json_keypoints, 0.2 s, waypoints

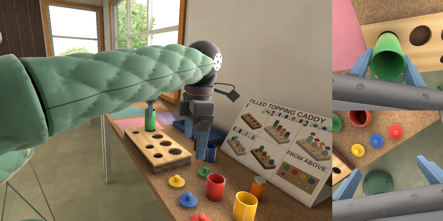R 814 -354 1016, 0 0 -100, 0 -100 0, 110. L 730 175 923, 0 0 -100, 0 -100 0, 58. Base. Camera 676 -787 1235, 14 95 -29, 99 -13 5
{"right": {"points": [814.6, -353.6, 1136.1, 814.4, -288.6, 1016.1, 814.4, -418.6, 1016.1]}, "left": {"points": [729.7, 174.1, 1043.4, 730.0, 135.9, 923.3, 729.9, 213.4, 923.6]}, "base": [0.0, 0.0, 0.000]}

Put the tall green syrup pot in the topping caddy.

{"right": {"points": [814.7, -353.3, 1135.9, 814.6, -288.4, 1015.9, 814.6, -418.4, 1016.0]}, "left": {"points": [730.4, 174.5, 1037.5, 730.7, 141.2, 917.4, 730.7, 208.8, 917.7]}}
